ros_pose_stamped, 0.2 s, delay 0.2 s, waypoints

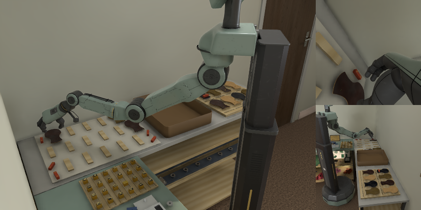R 934 -51 88, 36 -37 -85, 80 60 8, 61, tips 19 16 149, 31 96 150, 8 96 150, -13 48 79. Base. Camera 47 1071 879, 22 -86 -45, -97 -23 -2
pose: {position: {x: 0.9339, y: -0.0508, z: 0.0877}, orientation: {x: 0.441, y: 0.856, z: -0.084, w: 0.256}}
gripper: {position: 0.0608}
thumb: {thumb_x: 0.0195, thumb_y: 0.0161, thumb_z: 0.1489}
index: {index_x: 0.0305, index_y: 0.0957, index_z: 0.1504}
middle: {middle_x: 0.0081, middle_y: 0.0962, middle_z: 0.1499}
ring: {ring_x: -0.0134, ring_y: 0.0484, ring_z: 0.0793}
base: {forward: 0.0000, left: 0.0000, turn_left: 0.000}

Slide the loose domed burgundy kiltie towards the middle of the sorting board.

pose: {position: {x: 0.9339, y: -0.0508, z: 0.0855}, orientation: {x: 0.441, y: 0.856, z: -0.084, w: 0.256}}
gripper: {position: 0.0605}
thumb: {thumb_x: 0.0194, thumb_y: 0.0161, thumb_z: 0.1489}
index: {index_x: 0.0306, index_y: 0.0956, index_z: 0.1496}
middle: {middle_x: 0.0080, middle_y: 0.0961, middle_z: 0.1498}
ring: {ring_x: -0.0134, ring_y: 0.0485, ring_z: 0.0801}
base: {forward: -0.0003, left: 0.0000, turn_left: 0.000}
